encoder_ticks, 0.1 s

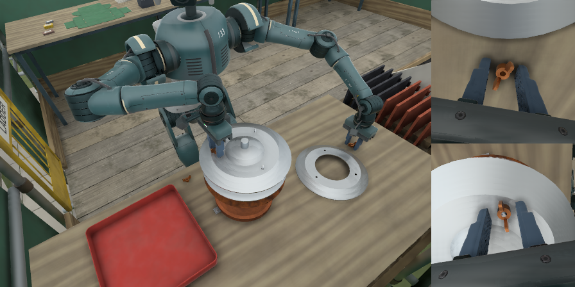R joints 109 44 -98 107 -76 91 -27, 434 -174 273, 1 0 -100, -100 2 -1, 32. L joints 77 46 -104 55 -84 65 -80, 549 416 12, 1 0 -100, -100 -1 -1, 32. Torso joints 382. Base. Camera 871 -412 829, -60 33 -73, 54 84 -7
3285,2548,933,3264,1183,3082,1743,32,2924,2573,869,2678,1087,2791,1135,32,382,0,0,2048

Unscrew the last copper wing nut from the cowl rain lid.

3282,2549,931,3266,1179,3077,1743,32,2924,2573,869,2677,1088,2792,1136,32,382,0,0,2048
